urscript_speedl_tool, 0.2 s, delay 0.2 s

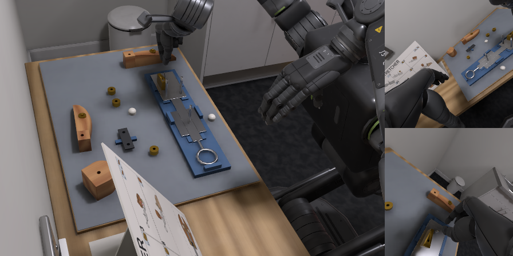R -16 626 891, -2 100 -1, -38 0 93, 0, tips 15 38 125, 16 57 126, 6 44 74, -10 41 66, -21 39 60. L 238 509 597, 0 100 0, 95 0 30, 96, tips 15 12 123, 21 -106 124, 4 -106 125, -13 -107 122, -28 -104 102. Camera 718, 6 70 71, 100 -9 0

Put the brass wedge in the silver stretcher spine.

speedl(in_tool([0.028, -0.060, 0.028, 0.00, 0.44, -0.22]), a=5) # right
rq_move(173) # right
set_thumb([0.000, -0.022, 0.000]) # right
set_index([0.001, 0.016, 0.000]) # right
set_middle([0.000, 0.000, 0.000]) # right
set_ring([0.000, 0.000, 0.000]) # right
set_little([0.000, 0.000, 0.000]) # right
speedl(in_tool([0.000, 0.000, 0.000, 0.00, 0.00, 0.00]), a=5) # left
rq_move(0) # left
set_thumb([0.000, 0.000, 0.000]) # left
set_index([0.000, 0.000, 0.000]) # left
set_middle([0.000, 0.000, 0.000]) # left
set_ring([0.000, 0.000, 0.000]) # left
set_little([0.000, 0.000, 0.000]) # left
